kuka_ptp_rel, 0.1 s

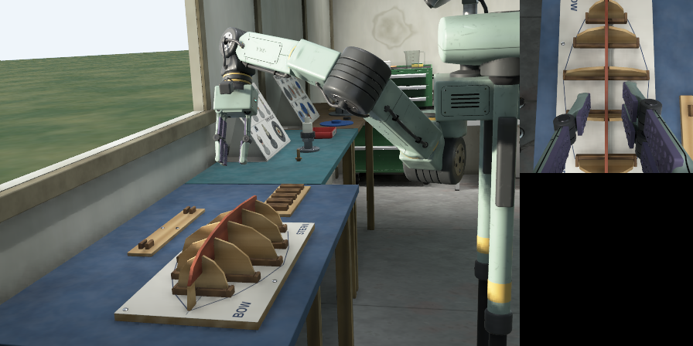R joints -70 121 71 106 74 114 -128, 639 148 228, 1 42 -91, 100 -2 0, 35. Torso joints 618. Base. Camera 252 1395 477, 25 -94 -22, -97 -24 -6

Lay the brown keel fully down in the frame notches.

END
